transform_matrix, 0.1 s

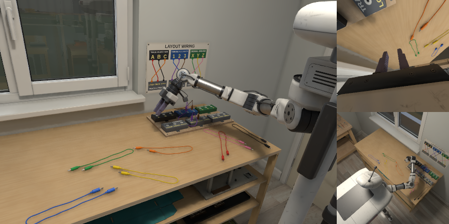R 846 180 142, 8 57 -82, -99 13 0, 26. Base. Camera -75 671 616, 78 -47 -41, -49 -87 7
matrix: -0.103 -0.992 0.076 0.846 -0.813 0.128 0.568 0.180 -0.573 -0.004 -0.819 0.142; gripper: 0.026
base: 0.000 0.000 0.000

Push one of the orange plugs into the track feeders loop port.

matrix: -0.158 -0.975 0.154 0.835 -0.707 0.221 0.672 0.208 -0.689 -0.002 -0.724 0.125
